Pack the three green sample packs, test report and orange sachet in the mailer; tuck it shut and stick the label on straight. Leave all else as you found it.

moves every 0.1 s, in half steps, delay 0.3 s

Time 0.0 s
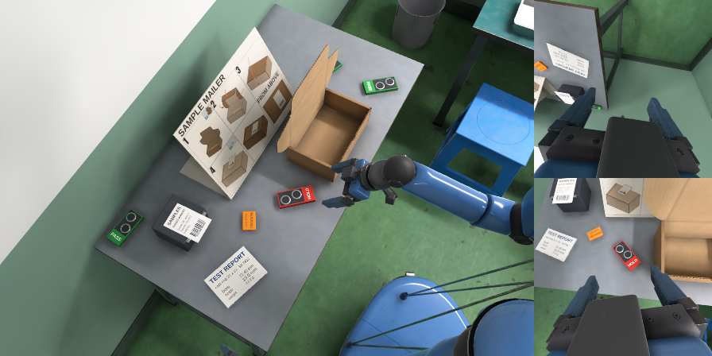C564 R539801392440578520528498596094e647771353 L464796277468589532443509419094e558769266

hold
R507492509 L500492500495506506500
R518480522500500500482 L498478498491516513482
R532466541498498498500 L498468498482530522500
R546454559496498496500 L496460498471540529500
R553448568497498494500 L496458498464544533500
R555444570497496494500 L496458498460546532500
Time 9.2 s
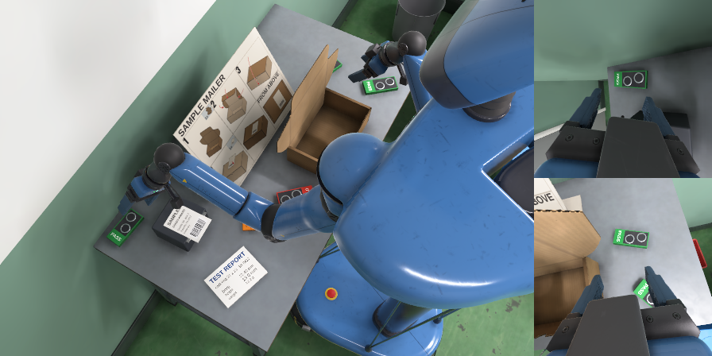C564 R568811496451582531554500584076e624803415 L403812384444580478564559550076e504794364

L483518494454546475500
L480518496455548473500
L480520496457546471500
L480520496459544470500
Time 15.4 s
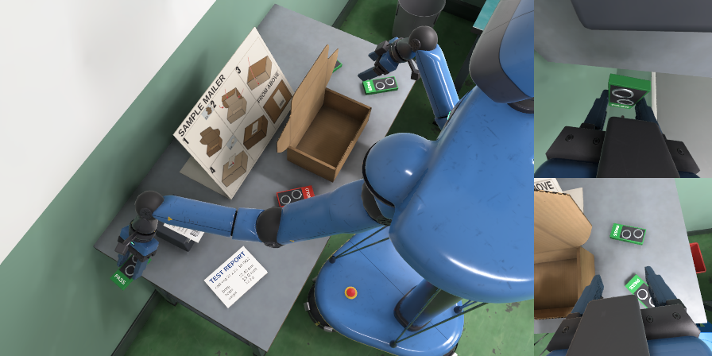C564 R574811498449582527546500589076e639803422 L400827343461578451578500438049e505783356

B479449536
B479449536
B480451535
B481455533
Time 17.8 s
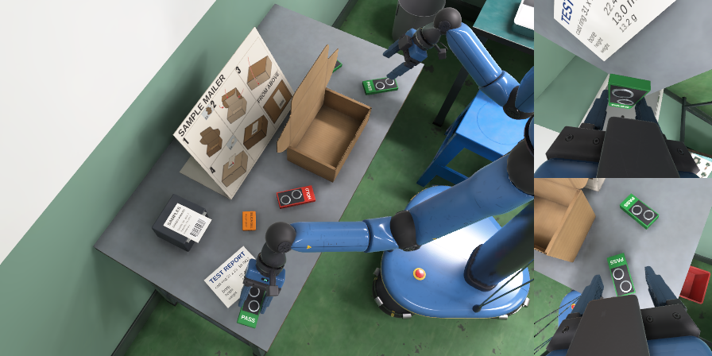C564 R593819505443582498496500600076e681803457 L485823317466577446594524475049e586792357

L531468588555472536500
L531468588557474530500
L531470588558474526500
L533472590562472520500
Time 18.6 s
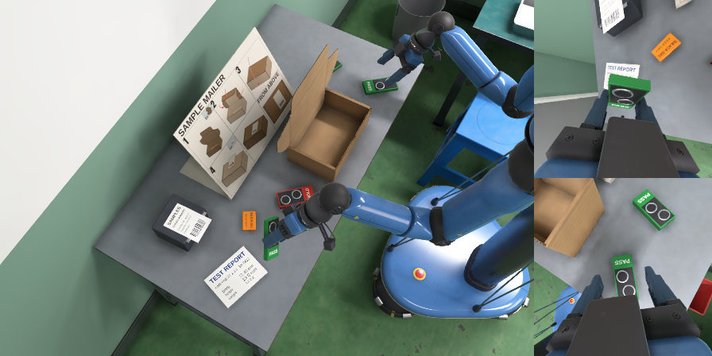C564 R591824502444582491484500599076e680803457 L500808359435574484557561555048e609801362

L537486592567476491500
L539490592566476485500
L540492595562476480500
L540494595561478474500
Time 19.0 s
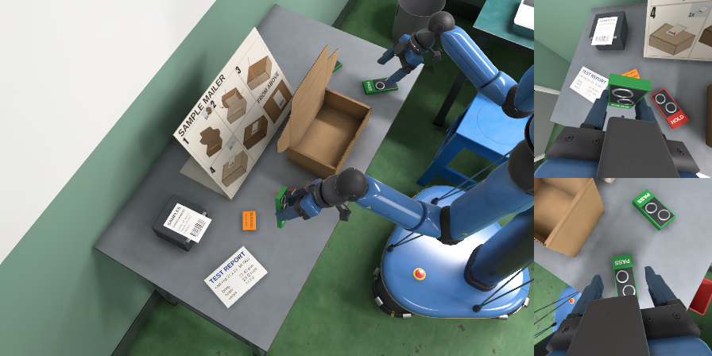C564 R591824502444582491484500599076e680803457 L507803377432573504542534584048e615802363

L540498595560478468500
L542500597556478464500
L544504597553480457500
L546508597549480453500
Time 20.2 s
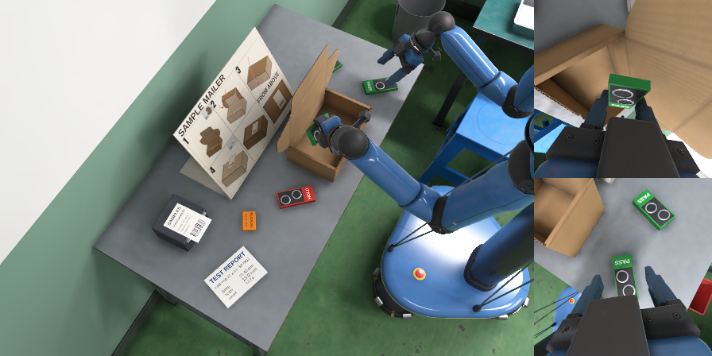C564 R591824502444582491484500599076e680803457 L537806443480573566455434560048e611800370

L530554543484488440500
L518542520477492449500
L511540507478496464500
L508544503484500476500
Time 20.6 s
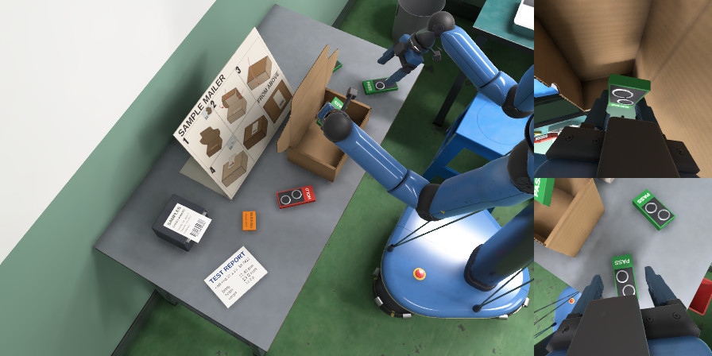C564 R591824502444582491484500599076e680803457 L548817461510575566421466551048e604797378

L504554500491500489500
L500558500
L500548498500500500500
L500530498502500500516
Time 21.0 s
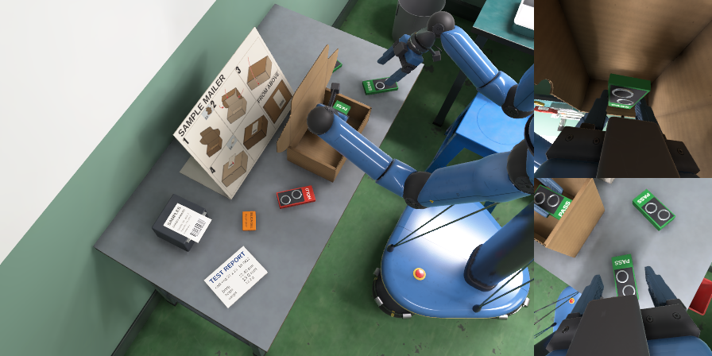C564 R591824502444582491484500599076e680803457 L550825464530577556414496551049e596793385

L500514498
hold
hold
hold
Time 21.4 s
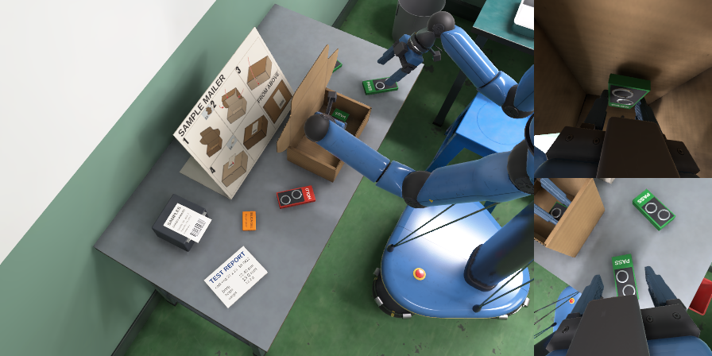C564 R591824502444582491484500599076e680803457 L551836464532578554414500551049e596793385

hold
hold
hold
R490520497 L500478500
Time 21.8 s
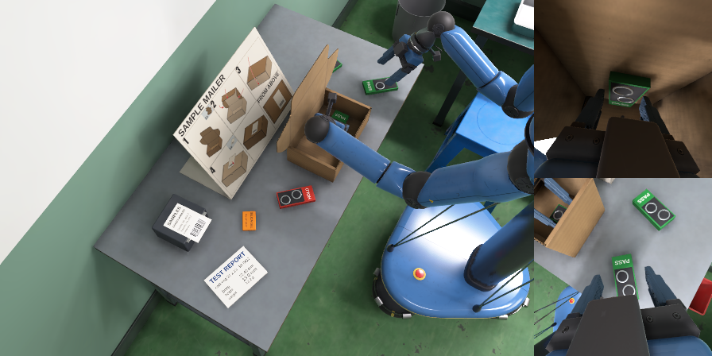C564 R591824502444582491484500599076e680803457 L551838464532577555414500551064e597793384

R482542496 L500450500500500502500
R482550496 L498422498501502510500
R484550496 L495404489502508520528
R486542497 L490404463500516536500
R490530499502500502500 L484418436498522554529
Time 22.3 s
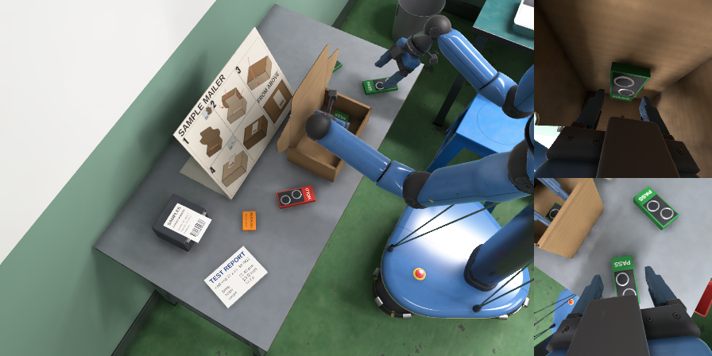C564 R589827502444582491484500599076e680803457 L551834464532577555414500551065e597793384

R496514500 L483448414494528560500
R500504498 L480474399488534557500
L473492393484538555500
L465500394481540552500
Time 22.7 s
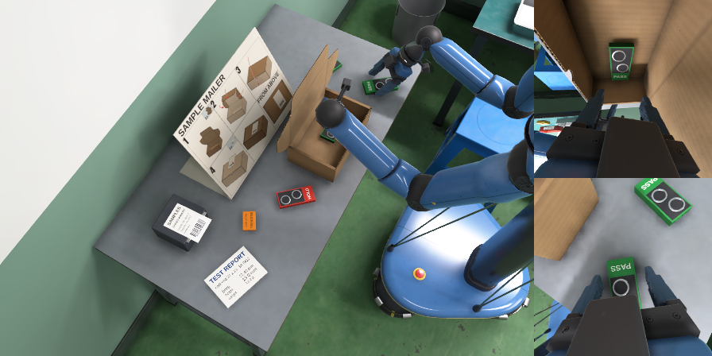C564 R586838501443582491484500599076e680803457 L549814458518583553420480557065e599795382

L452502397477540552500
L442502402475540552500
L429502408473542549500
L416502417471540549500
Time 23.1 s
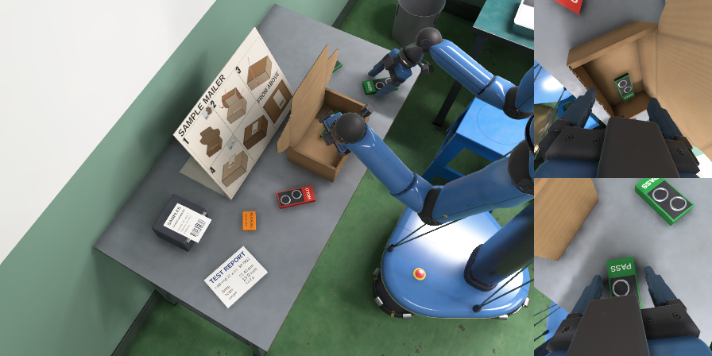C564 R585839501443582491484500599076e680803457 L543808433490590542458457580094e607799374

L408502422467536547500
L405500428463532544500
L414498441466524537500
L430500453473518525500
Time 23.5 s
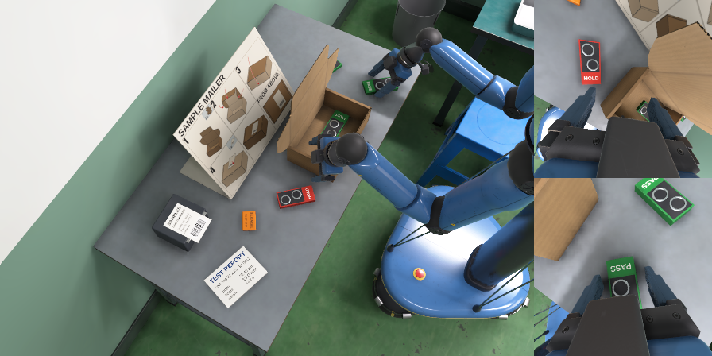C564 R585839501443582491484500599076e680803457 L530808415469589533495464593094e609800369

L453500467480512516500
R500500500500500500466 L470500479487506511500
hold
L496500498
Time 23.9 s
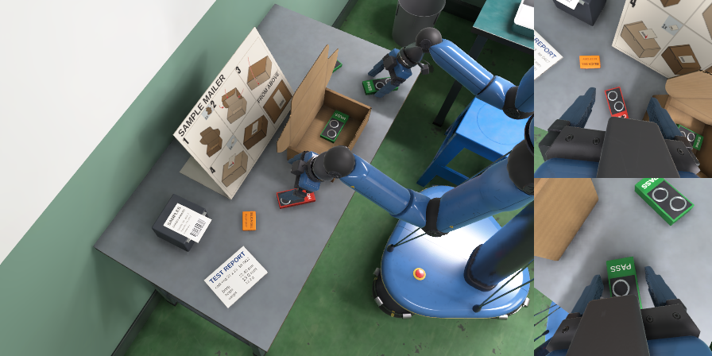C564 R585839501443582491484500599076e680803457 L509808399449584520525493597094e605799368

hold
hold
hold
R500496500
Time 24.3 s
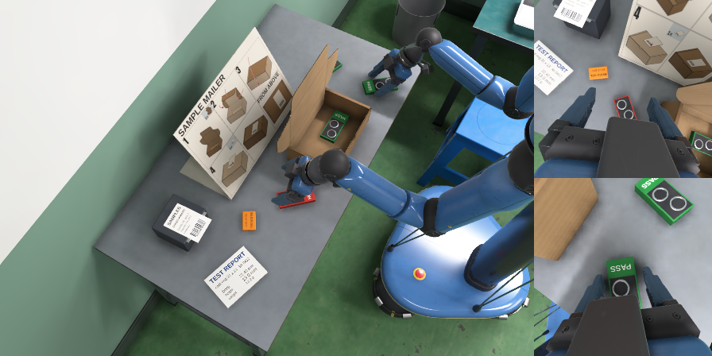C564 R585839501443582491484500599063e680803457 L505808397445582516528500596094e604799368

R500482500500500500492
R500466500
R500456498
R500452498
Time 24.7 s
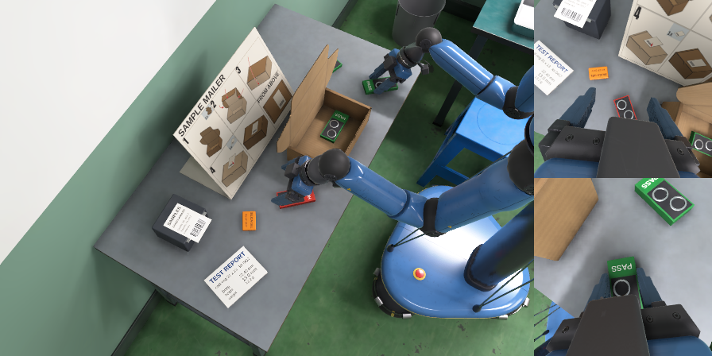C564 R585839501443582491484500599049e680803457 L505808397445582516528500596094e604799368

R500462500
R500474500
R500486500
hold
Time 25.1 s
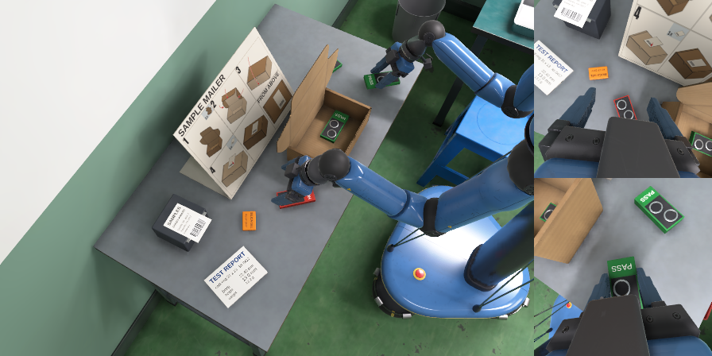C564 R585831501443582491484499599049e679803458 L505808397445582516528500596094e604799368

hold
hold
R489488487500502500500
R475472473500506500500
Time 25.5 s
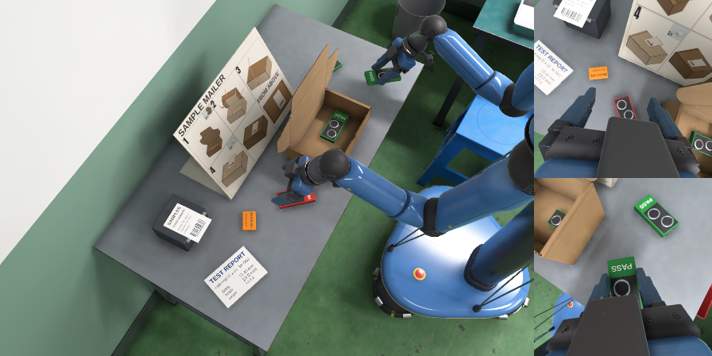C564 R585826501443582491484500599049e678803458 L505808397445582516528500596094e604799368

R458456457500512500500
R443442444500518500500
R436436435500520500500
R433436431498522500500
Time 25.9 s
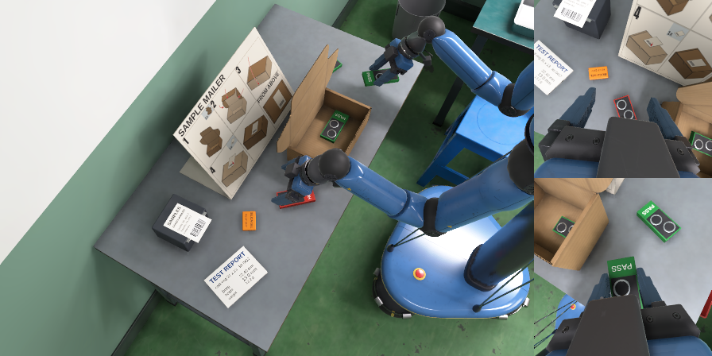C564 R582822497443582493487500599049e677802458 L505808397445582516528500596094e604799368

R431444429498526500500
R429452426500528500500
R425462424500526502500
R424474422500526502500
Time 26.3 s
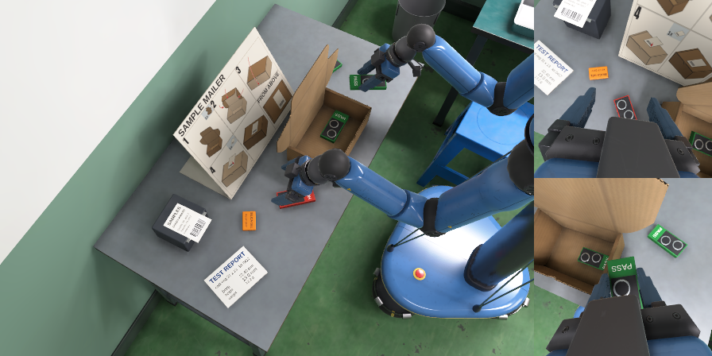C564 R567809482443582503504500600049e668801459 L505808397445582516528500596094e604799368

R424492420500528500500
R424510420500526500500
R426528422500524502500
R433548429498524502500
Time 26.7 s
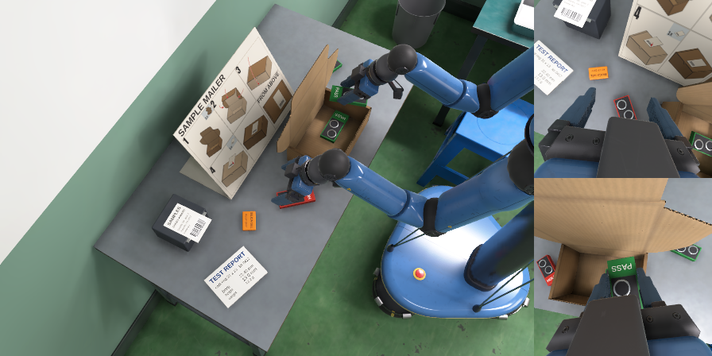C564 R550802465444582515526499597049e653797455 L505808397445582516528500596094e604799368

R446570442498522500500
R460586456500518500500
R477586473500510502500
R491580491
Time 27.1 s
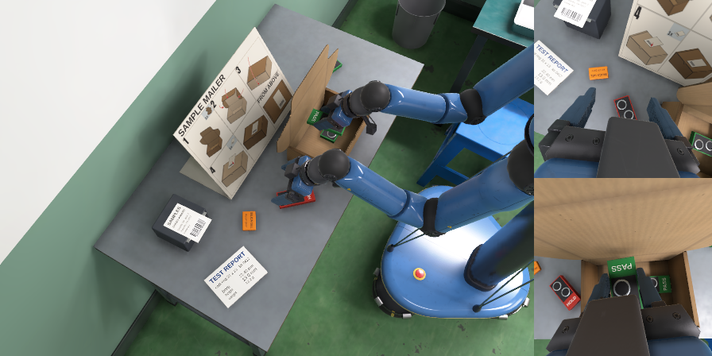C564 R534810448448582526544500590049e640790446 L505808397445582516528500596094e604799368

R500572500498500500500
R504564502
R504548502
R502532502500500500516
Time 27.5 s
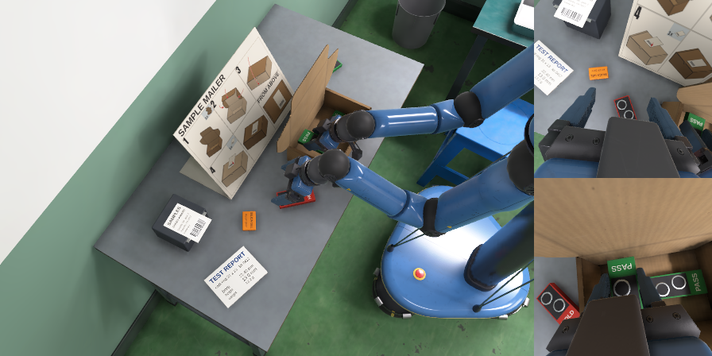C564 R530826443450581529550500586049e637788442 L505808397445582516528500596094e604799368

R502516502
hold
hold
hold
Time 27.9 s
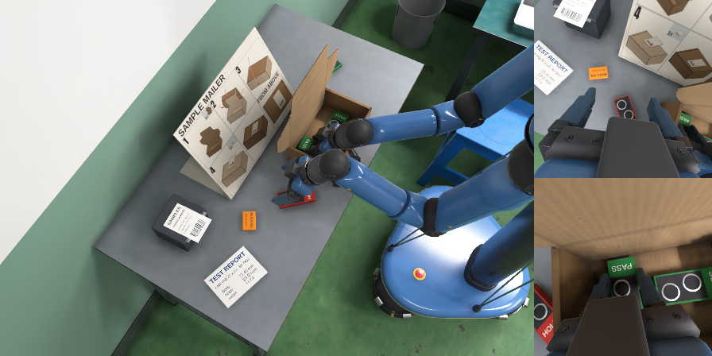C564 R530837443450582529550500586050e637789442 L505808397445582516528500596094e604799368

R500500500
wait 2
R500476500
R500448500498502500500
R504422502491508505500
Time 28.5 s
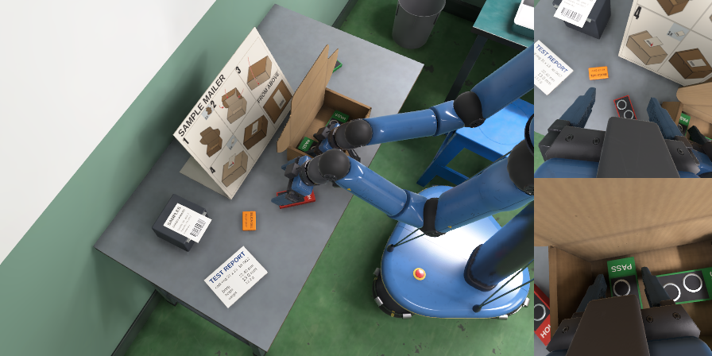C564 R530838443450582529550500586065e638789442 L505808397445582516528500596094e604799368

R509406507481518510500
R520414520468530517500
R531432531456540522511
R542450541450546521500
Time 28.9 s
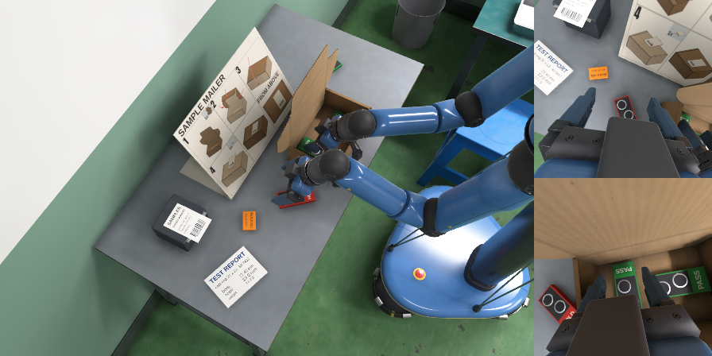C564 R531824444449582527554506584065e638789443 L505808397445582516528500596094e604799368

R547464547448546519500
R549476547446544515500
R551484548445544510500
R553488550445544508500
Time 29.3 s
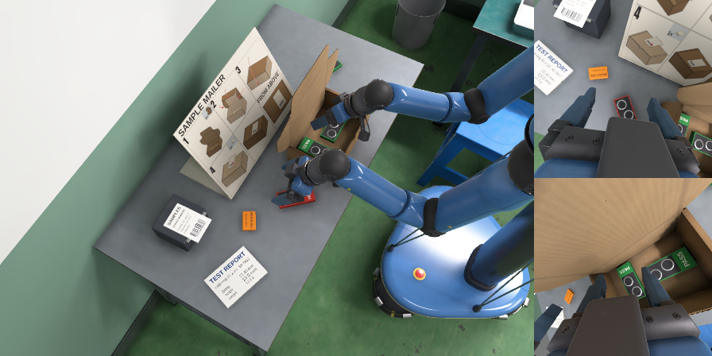C564 R537811450444581518571535561065e644793448 L505808397445582516528500596094e604799368

R553492550445544504500
R553496552444544500500
R552500558444542496500
R552504566445542492500
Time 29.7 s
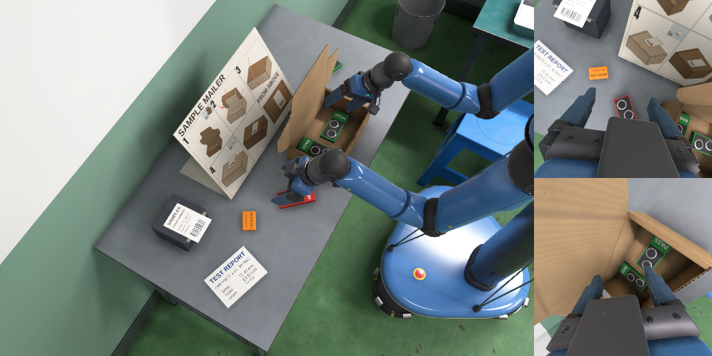C564 R550807462440580501580560507076e654797454 L505808397445582516528500596094e604799368

R547506575445542490500
R533514588445540486500
R516522600447540485500
R491530606453536483500
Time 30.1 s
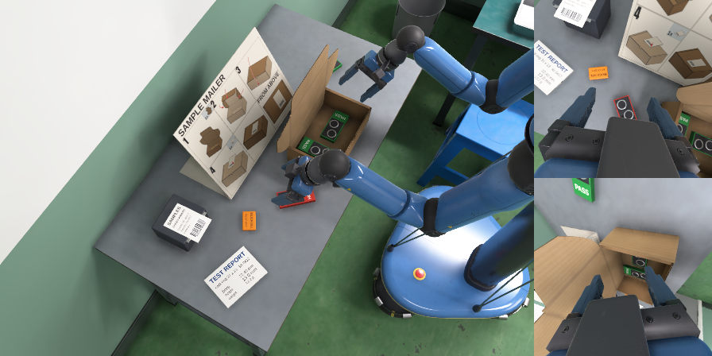C564 R560807473441580488577551462076e661799460 L505808397445582516528500596094e604799368

R467536603461530484500
R446540597471522485500
R435540586481516490500
R440536572491510493500
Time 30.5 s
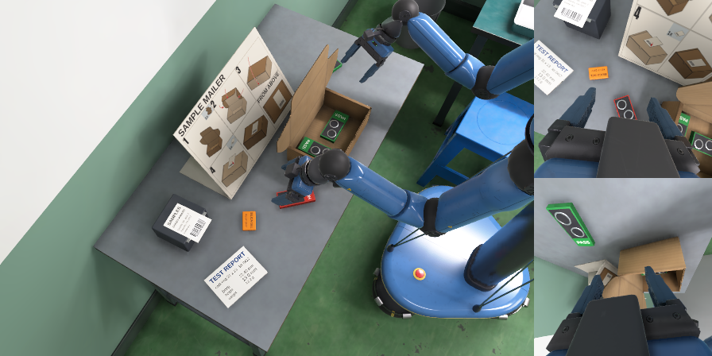C564 R562813498444578472562516423076e658797470 L505808397445582516528500596094e604799368

R452528557496506496500
R466518539
R478512522
R487506509
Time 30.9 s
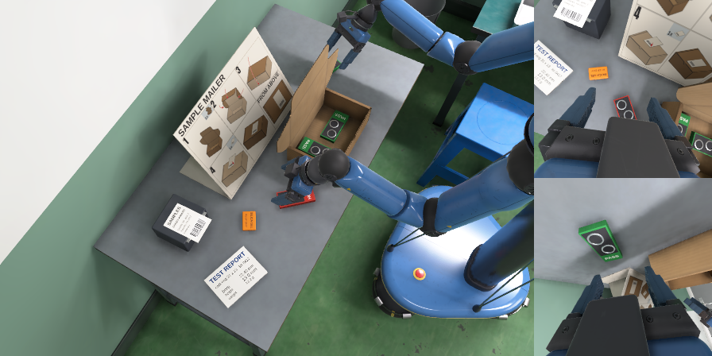C564 R551820514447578466554500416076e644786485 L505808397445582516528500596094e604799368

R496500502
hold
hold
hold
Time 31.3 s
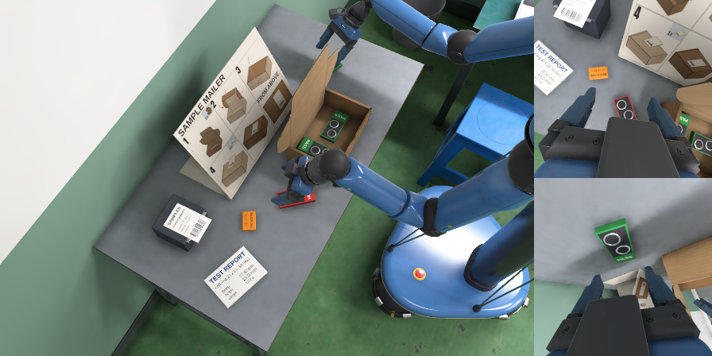C564 R545823520447578466553499415076e639780490 L505808397445582516528500596094e604799368

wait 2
R498500498
hold
R500498500
hold
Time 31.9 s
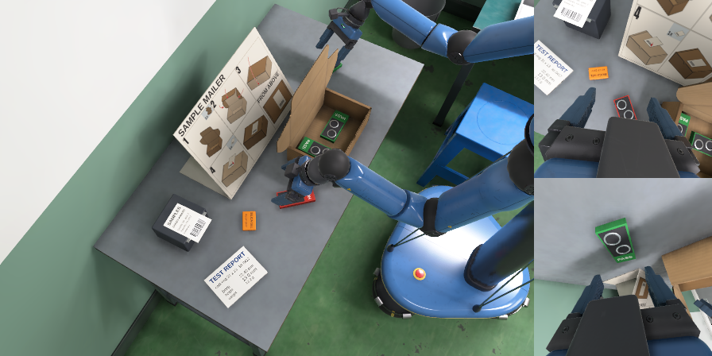C564 R545823520447578467553500415076e639780490 L505808397445582516528500596094e604799368

hold
R494522495
R489544491
R487552489
R489548491500502502500
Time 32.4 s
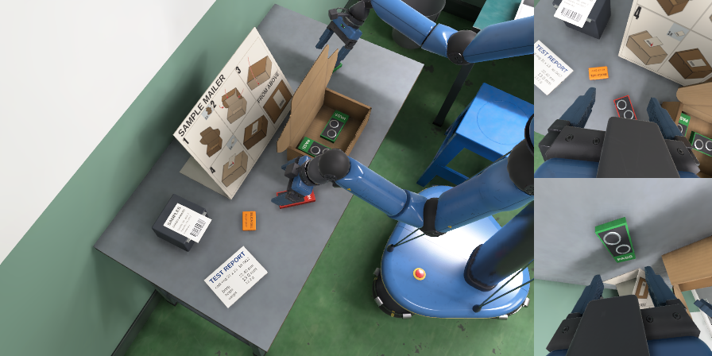C564 R545824520447578467553500415076e639780490 L505808397445582516528500596094e604799368

R491542491
R493532493500500500500
R496516496
hold
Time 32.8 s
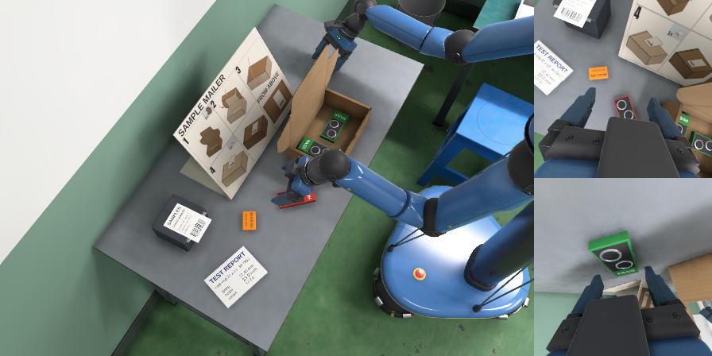C564 R542835518446578467552500415076e637780489 L505808397445582516528500596094e604799368

hold
R500498500500500500466
hold
hold
hold
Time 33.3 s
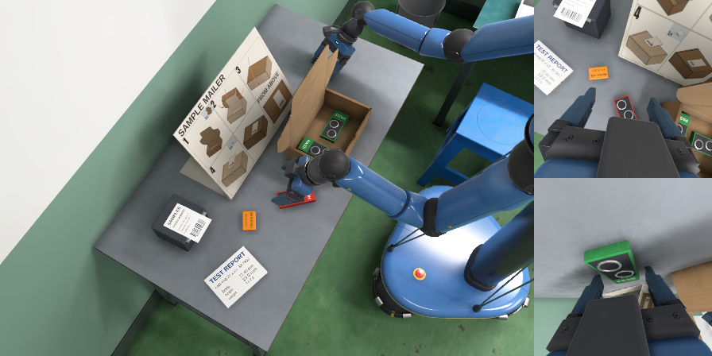C564 R541838517446578467553500415076e636779489 L505808397445582516528500596094e604799368

hold
hold
R500496500
R500482500500500500492
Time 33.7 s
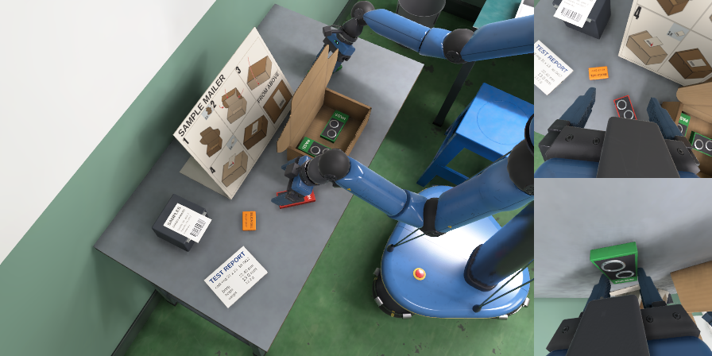C564 R541838517446578467553500415049e636779489 L505808397445582516528500596094e604799368

R500466500
R500456500
R500454500
R502462500
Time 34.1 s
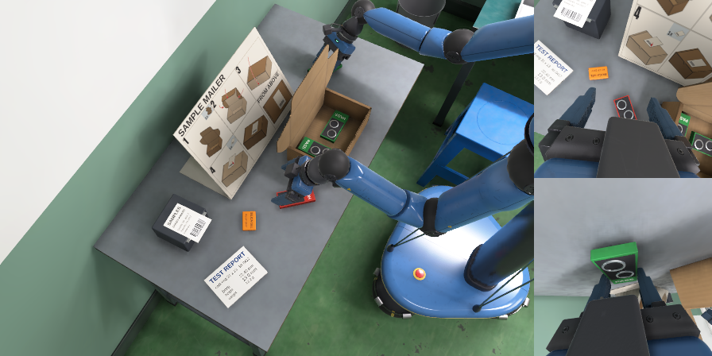C564 R541836517446578467553500415049e636779489 L505808397445582516528500596094e604799368

R502474498
R500486498
hold
hold
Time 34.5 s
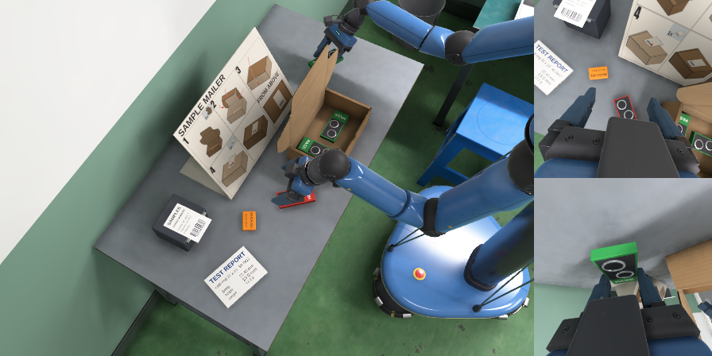C564 R541827517446578467553500415049e637780489 L505808397445582516528500596094e604799368

hold
R519488490500498500500
R539476476500494500500
R560462460500490500500
R576448446500486500500
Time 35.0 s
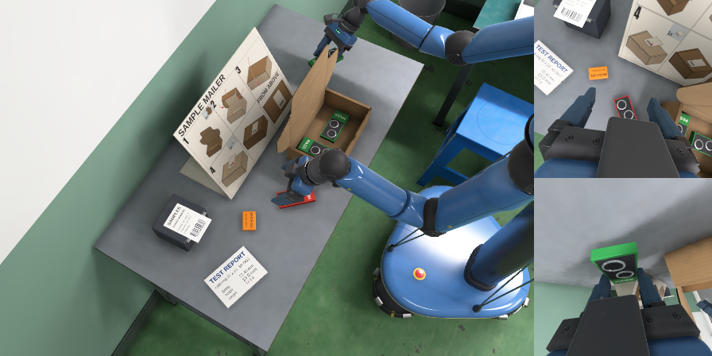C564 R541826517446578467553500415049e637780489 L505808397445582516528500596094e604799368

R574446427500482500500
R558450409498480500500
R527460392498478500500
R496470383498476500500
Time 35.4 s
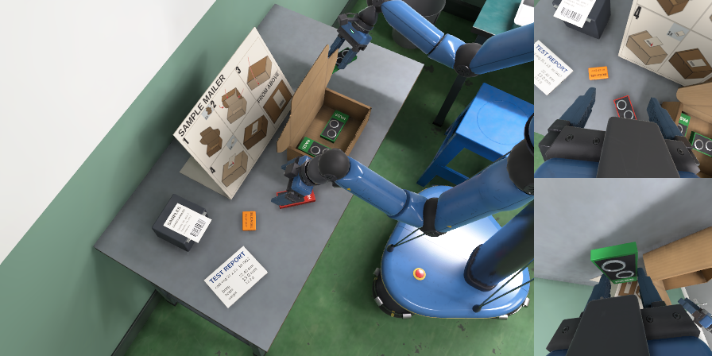C564 R554818509449578464558501419049e646788482 L505808397445582516528500596094e604799368

R472482382498476500500
R455492387500478500500
R445500392500478500500
R440508395498480500500
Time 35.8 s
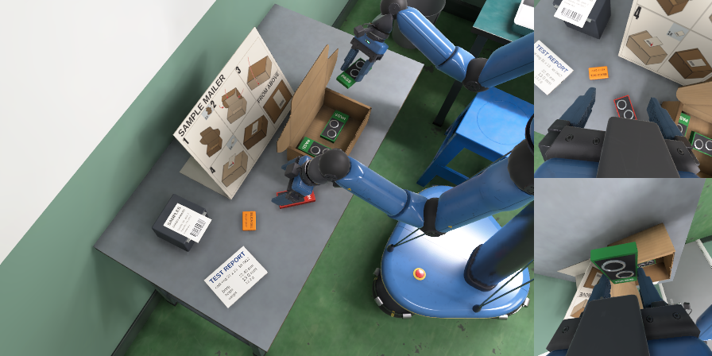C564 R561809486455578456570501429049e650793474 L505808397445582516528500596094e604799368

R442524398498482500500
R445542408500484502500
R461560432500488502500
R478572460500494500500
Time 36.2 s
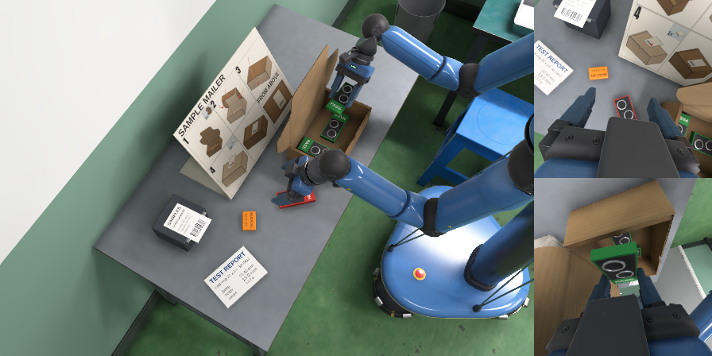C564 R549809462463578449581500441049e642790467 L505808397445582516528500596094e604799368

R490574483
R498564498
R500548502502500502500
R500532502502500502516
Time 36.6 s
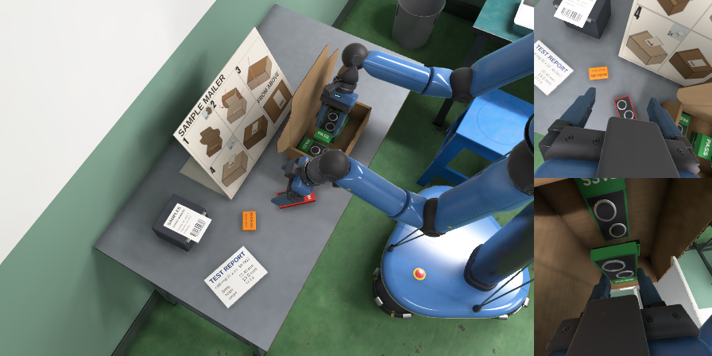C564 R540822446469578445586499449049e636788462 L505808397445582516528500596094e604799368

R502516502500500500500
hold
hold
hold
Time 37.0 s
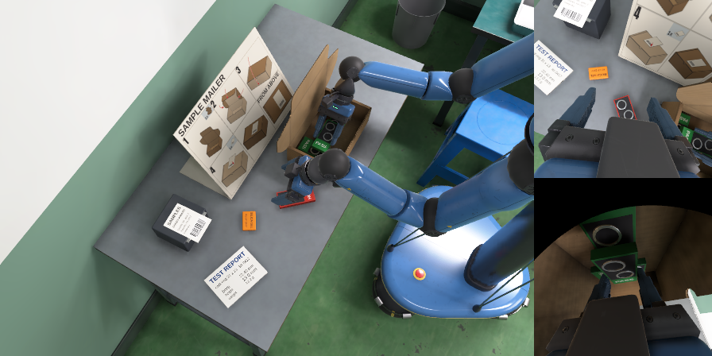C564 R540833446468578446586500450049e637788462 L505808397445582516528500596094e604799368

hold
R500500498
hold
hold
